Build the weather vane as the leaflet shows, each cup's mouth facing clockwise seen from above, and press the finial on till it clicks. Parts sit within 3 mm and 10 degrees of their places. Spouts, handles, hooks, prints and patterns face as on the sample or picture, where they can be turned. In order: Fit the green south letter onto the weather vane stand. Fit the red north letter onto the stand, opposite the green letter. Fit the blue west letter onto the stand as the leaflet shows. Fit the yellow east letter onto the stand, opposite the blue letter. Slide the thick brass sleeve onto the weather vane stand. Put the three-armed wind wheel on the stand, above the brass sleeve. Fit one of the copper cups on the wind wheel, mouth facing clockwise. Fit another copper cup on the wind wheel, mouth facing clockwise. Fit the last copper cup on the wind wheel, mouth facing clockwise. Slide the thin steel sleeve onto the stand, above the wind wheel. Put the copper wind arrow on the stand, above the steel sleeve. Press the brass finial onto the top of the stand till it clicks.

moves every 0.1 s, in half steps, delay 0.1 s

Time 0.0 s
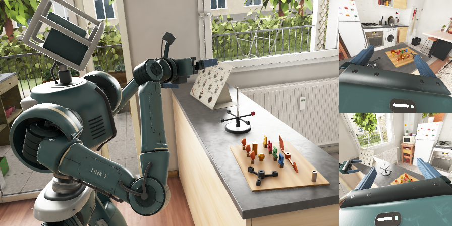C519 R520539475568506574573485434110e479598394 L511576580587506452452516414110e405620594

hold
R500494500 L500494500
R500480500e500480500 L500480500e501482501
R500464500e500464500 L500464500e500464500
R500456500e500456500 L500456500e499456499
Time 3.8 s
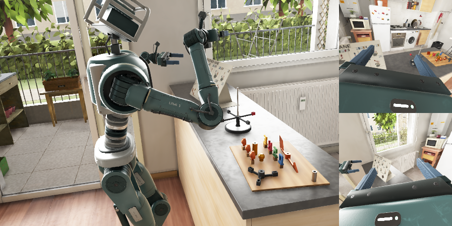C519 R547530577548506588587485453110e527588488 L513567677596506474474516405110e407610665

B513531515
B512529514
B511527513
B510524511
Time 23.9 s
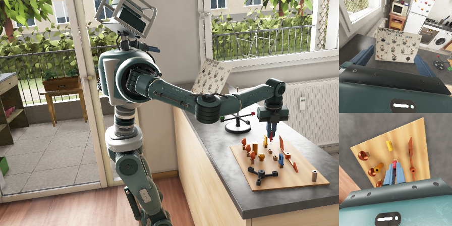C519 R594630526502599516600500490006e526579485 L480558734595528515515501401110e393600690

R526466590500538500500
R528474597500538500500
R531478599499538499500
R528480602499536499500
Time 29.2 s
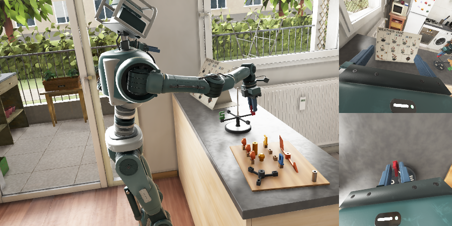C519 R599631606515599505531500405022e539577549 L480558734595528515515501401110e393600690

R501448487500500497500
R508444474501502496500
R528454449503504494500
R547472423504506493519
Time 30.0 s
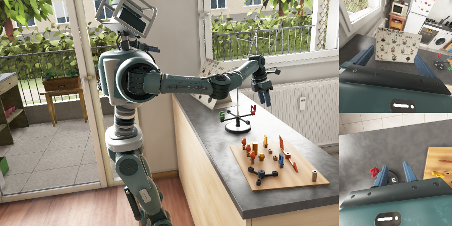C519 R608618583525597506525500403041e542573529 L480558734595528515515501401110e393600690

R509506394502506489500
R503506394502508489500
R497506394502508489500
R496508395502506489500
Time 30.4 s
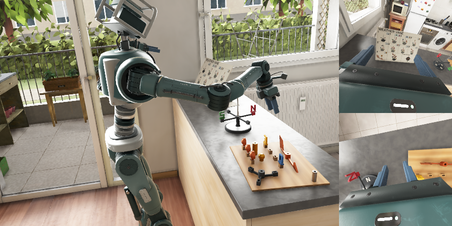C519 R610618563533594507520500402041e538578508 L480558734595528515515501401110e393600690

R496508395501506490500
R492510397501508490500
R489510400502508489500
R488510401502506489500
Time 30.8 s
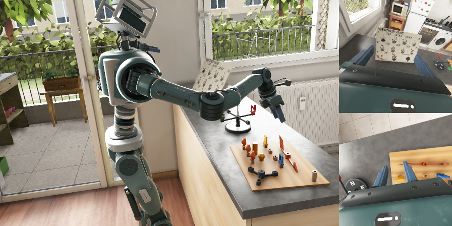C519 R608620538542591506514500401041e529579490 L480558734595528515515501401110e393600690

R484510403501506490500
R479510407501506490500
R474510410501508490500
R468512413501508490500
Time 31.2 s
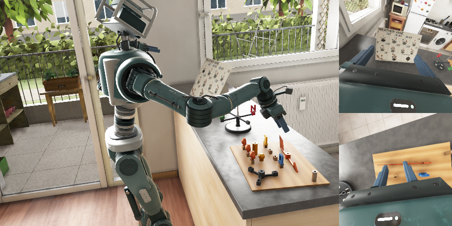C519 R605622517549587505510500401041e517579475 L480558734595528515515501401110e393600690

R462514421503506491500
R458514425501506493500
R458518434500506492500
R464522445500504492500
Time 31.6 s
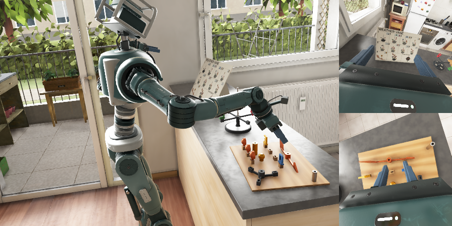C519 R598624502554584503506500400041e503574463 L480558734595528515515501401110e393600690

R479526467
R492524485
R498516496
hold
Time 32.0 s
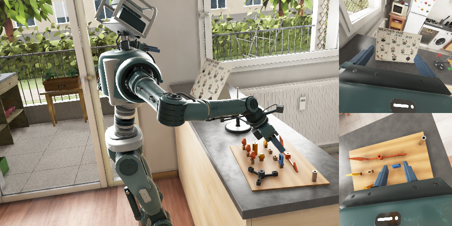C519 R592630494557582502504500400041e496570459 L480558734595528515515501401110e393600690

hold
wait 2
R504514504
R509528505
R510536504
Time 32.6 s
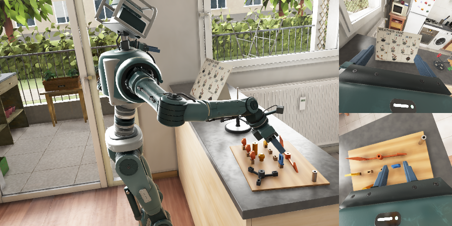C519 R593631495557582502504500400041e496570459 L480558734595528515515501401110e393600690

R509536503
R509534503
R507530501
R507526501
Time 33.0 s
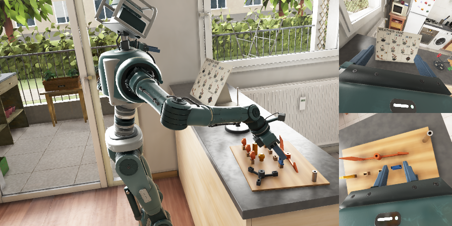C519 R595638495557582502504500400041e499574461 L480558734595528515515501401110e393600690

R504522501
R503514500
hold
hold
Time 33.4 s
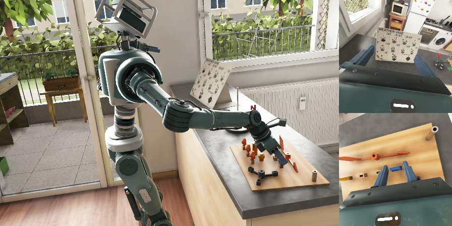C519 R596643496557582502504500400041e500576462 L480558734595528515515501401110e393600690

R499498501500500500460
hold
R500500500
hold
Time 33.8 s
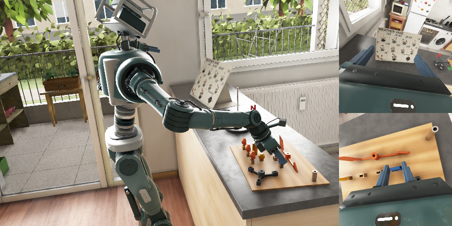C519 R595643496557582502504500400029e500576462 L480558734595528515515501401110e393600690

hold
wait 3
R500486500
R496470504
R482456519500498500500
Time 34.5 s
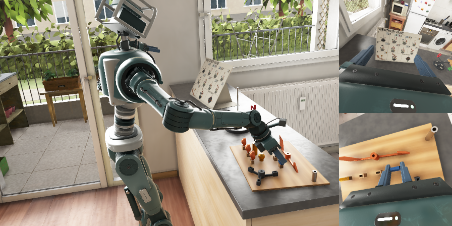C519 R595643495557582502504500400026e500576462 L480558734595528515515501401110e393600690

R465452538500496500500
R448448553500494500500
R440450565500494500500
R441456576500494500500
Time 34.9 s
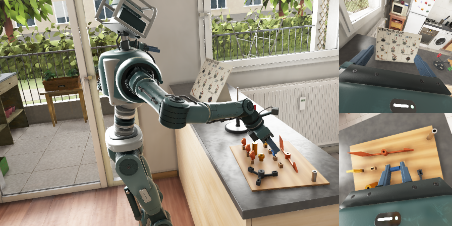C519 R589632503557582504507500400026e496572459 L480558734595528515515501401110e393600690

R450462587500492500500
R460470596500492500500
R467478603500492500500e545526525
R473482606500492500500
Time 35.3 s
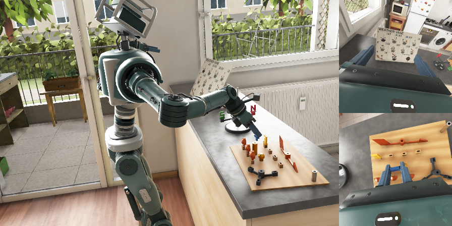C519 R578624521557582507512500401026e498572460 L480558734595528515515501401110e393600690

R479484608500492500500
R483488607500492500500
R487490608500494500500
R487494608500494500500
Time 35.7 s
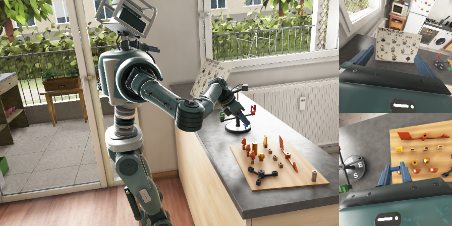C519 R573620541557582509517500401026e511580470 L480558734595528515515501401110e393600690

R489494609500492500500e567530584
R489494609500492500500
R490494611501492499500
R490494611501492499500
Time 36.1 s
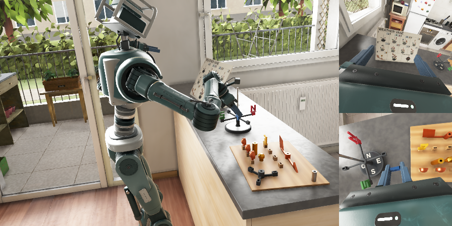C519 R570619567556582513522500402026e525588488 L480558734595528515515501401110e393600690

R490494608500494500500
R490494605500494500500
R490496605500492500500
R490496605501492499500
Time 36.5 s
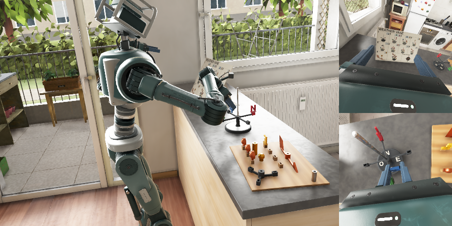C519 R568618590555582515527500404026e534591509 L480558734595528515515501401110e393600690

R490498602501492499500
R490502597500494500500
R493508584500494500500
R502522554
